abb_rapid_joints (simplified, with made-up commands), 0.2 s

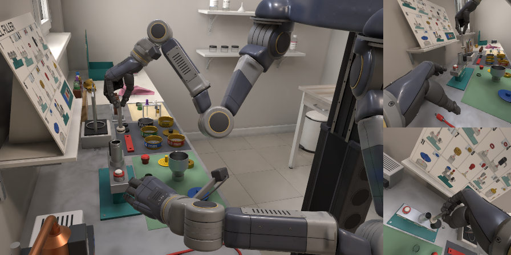R joints -20 45 36 106 -17 -103 -25, 531 -248 316, 5 -2 -100, 100 -3 5, 1, tips 14 38 124, 25 54 126, 6 53 124, -10 43 56, -22 42 51. L joints 60 38 -83 83 104 -53 -43, 471 46 175, -13 -66 -74, -67 61 -42, 96, tips 15 12 123, 21 -106 124, 4 -106 125, -12 -107 122, -28 -104 102. Torso joints 648. Base. Camera 582 624 619, -28 -87 -40, -96 29 5
T_ROB_R: MoveAbsJ [-19.9,45.1,35.6,106.4,-16.7,-103.1,-24.6], v10, fine, tool0;
T_ROB_R: g_MoveTo 1.0;
T_ROB_R: Set_thumb [13.9,37.7,123.7];
T_ROB_R: Set_index [24.6,54.3,126.0];
T_ROB_R: Set_middle [5.7,53.1,124.3];
T_ROB_R: Set_ring [-9.9,43.0,55.8];
T_ROB_R: Set_little [-21.7,41.7,51.1];
T_ROB_L: MoveAbsJ [59.6,37.5,-83.5,82.8,103.8,-52.6,-43.2], v10, fine, tool0;
T_ROB_L: g_MoveTo 96.0;
T_ROB_L: Set_thumb [15.1,12.0,123.1];
T_ROB_L: Set_index [21.1,-105.7,124.2];
T_ROB_L: Set_middle [4.0,-106.2,125.3];
T_ROB_L: Set_ring [-12.5,-106.9,121.5];
T_ROB_L: Set_little [-28.1,-104.4,102.2];
Set_torso [647.7];
Set_base [0.0,0.0,0.0];

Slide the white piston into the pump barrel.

T_ROB_R: MoveAbsJ [-20.3,44.6,35.7,103.9,-14.9,-100.3,-24.6], v100, fine, tool0;
T_ROB_R: g_MoveTo 0.0;
T_ROB_R: Set_thumb [17.2,52.0,118.5];
T_ROB_R: Set_index [21.7,44.2,121.9];
T_ROB_R: Set_middle [5.5,48.0,121.8];
T_ROB_R: Set_ring [-10.0,43.6,55.5];
T_ROB_R: Set_little [-21.3,41.7,51.1];
T_ROB_L: MoveAbsJ [59.6,37.5,-83.5,82.9,103.8,-52.6,-43.2], v10, fine, tool0;
